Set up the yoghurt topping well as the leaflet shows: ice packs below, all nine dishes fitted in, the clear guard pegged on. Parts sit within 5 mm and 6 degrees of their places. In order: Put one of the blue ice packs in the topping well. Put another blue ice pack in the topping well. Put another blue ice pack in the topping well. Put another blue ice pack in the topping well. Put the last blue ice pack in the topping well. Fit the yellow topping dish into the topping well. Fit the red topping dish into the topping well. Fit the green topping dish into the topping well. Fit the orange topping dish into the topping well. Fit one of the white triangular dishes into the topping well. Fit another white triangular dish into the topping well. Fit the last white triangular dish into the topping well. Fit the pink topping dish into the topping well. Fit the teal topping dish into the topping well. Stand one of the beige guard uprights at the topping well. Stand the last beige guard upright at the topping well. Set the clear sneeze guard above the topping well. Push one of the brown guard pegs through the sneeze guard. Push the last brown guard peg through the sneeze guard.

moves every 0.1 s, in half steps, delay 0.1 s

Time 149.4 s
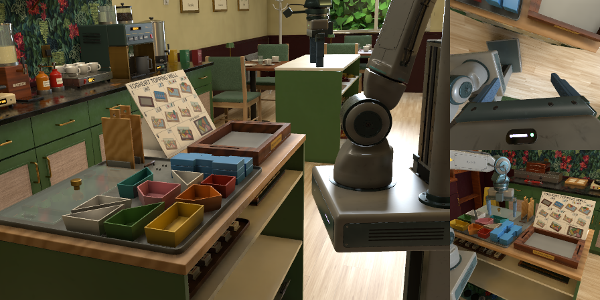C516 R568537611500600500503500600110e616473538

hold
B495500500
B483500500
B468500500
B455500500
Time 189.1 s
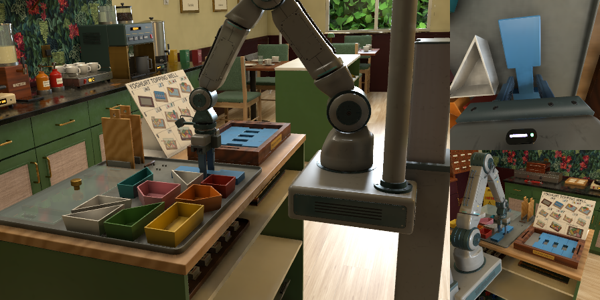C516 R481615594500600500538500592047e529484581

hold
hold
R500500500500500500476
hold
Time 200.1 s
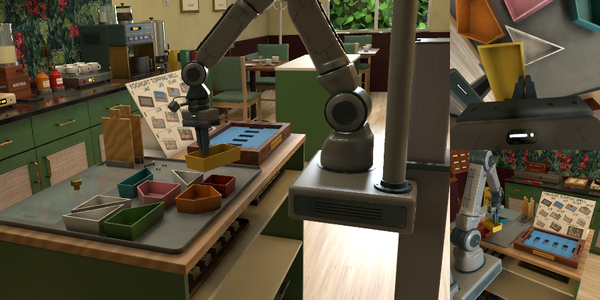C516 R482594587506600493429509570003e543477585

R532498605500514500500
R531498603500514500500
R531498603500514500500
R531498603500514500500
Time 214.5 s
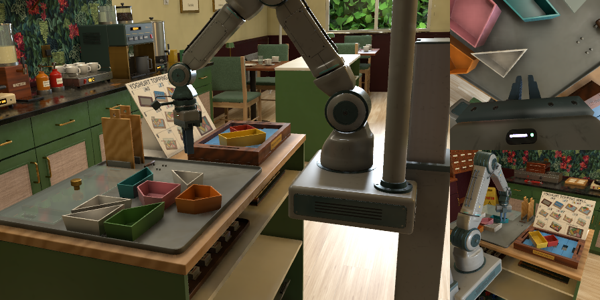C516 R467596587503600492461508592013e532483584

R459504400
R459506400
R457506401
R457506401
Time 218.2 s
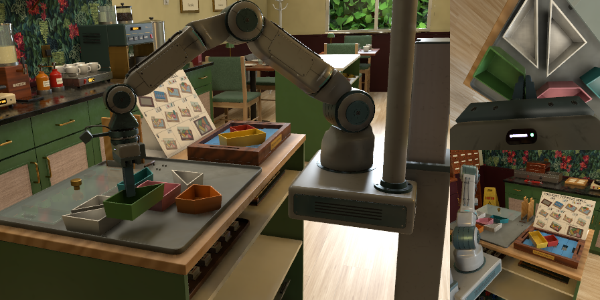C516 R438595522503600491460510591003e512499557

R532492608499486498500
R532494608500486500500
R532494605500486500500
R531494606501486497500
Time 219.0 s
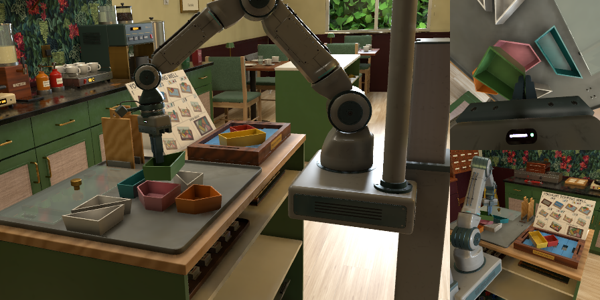C516 R452592568505600492440510580003e524488579

R529494607500486500500
R532494608500486500500
R532494608500486500500
R531496606500486500500
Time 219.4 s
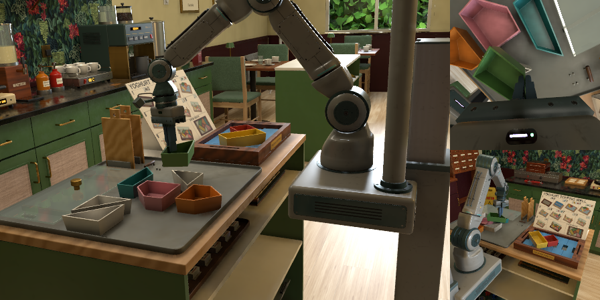C516 R459591591506600492432510573003e529486589

R531496606502486499500
R532494608502486499500
R530494609500486500500
R529494607500486500500
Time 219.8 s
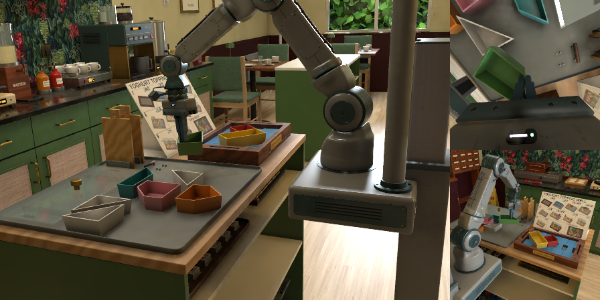C516 R465590615507600494425509565003e533486598

R531494606500486500500
R531496606500486500500
R530496609500486500500
R529496607500486500500
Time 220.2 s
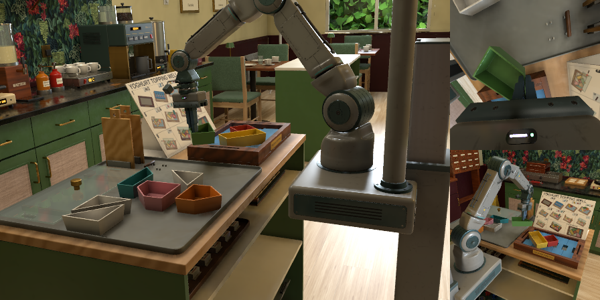C516 R472589638508600494418510556003e536489608

R531496606502486499500
R531494606502484499500
R531496606500484500500
R531496606500486500500
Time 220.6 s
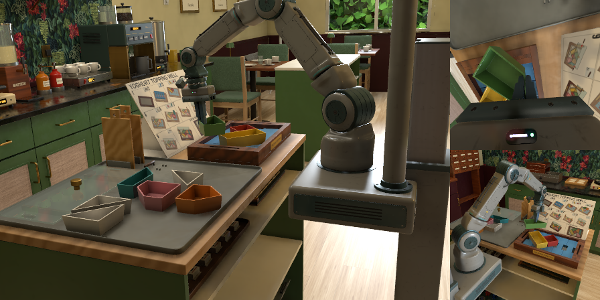C516 R479588661509600496412510547003e538494618

R529496598500488500500
R524498585500490500500
R516510557502492499500
R508518528
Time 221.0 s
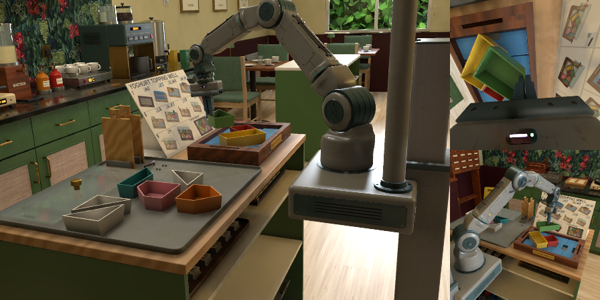C516 R485588681509599496408510539003e539501627

R502512508
R501504502
hold
hold
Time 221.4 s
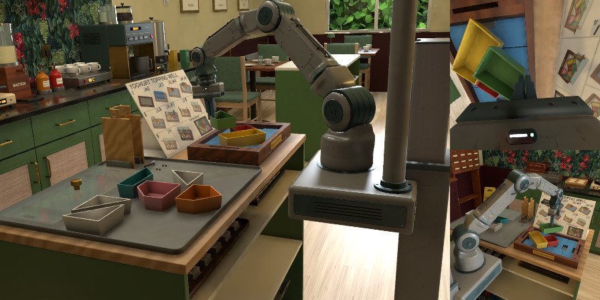C516 R485590683510599497408510538003e539502628

R502510499501500502500
R502524499504500503500
R502534499
R500538500
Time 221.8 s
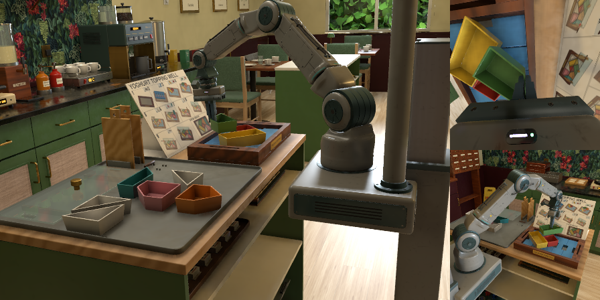C516 R486595683508600499408508538003e539502629

R500534500
R500528500
R502522499
R502518499
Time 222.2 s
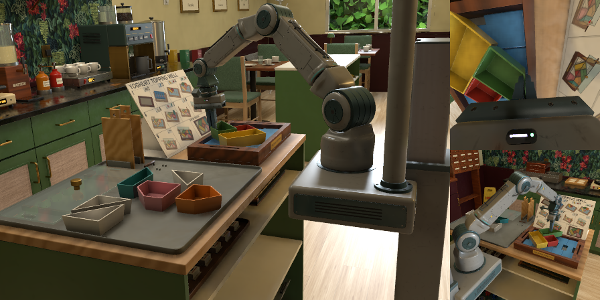C516 R486602683508600498408508538003e538505630

R500510500
hold
hold
R502500499500500500510
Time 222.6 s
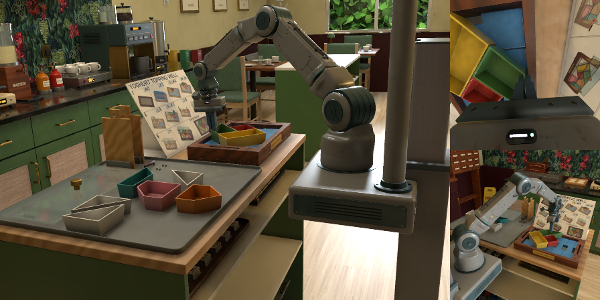C516 R486603683508600498408508538003e537506631

hold
R500500500
hold
R500496500
R500478500
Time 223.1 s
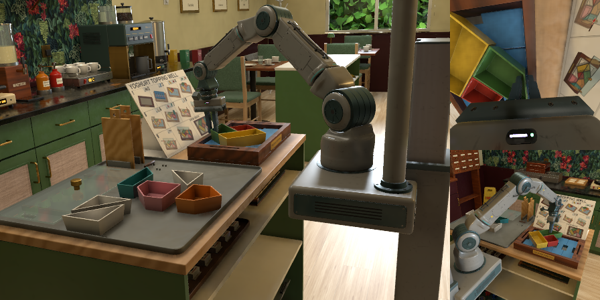C516 R486603683508600498408508538013e537505630

R499458494
R495450464
R492458429
R488476404
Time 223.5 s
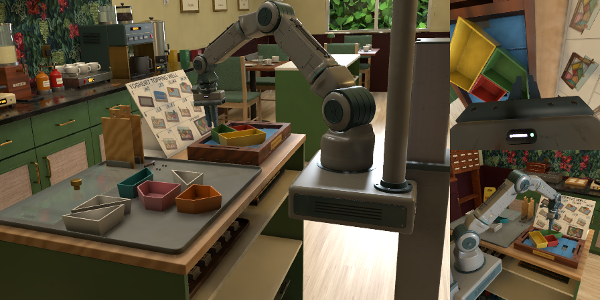C516 R485595678508600498408508538013e539498625

R488496396
R488504391
R487506389
R487506389
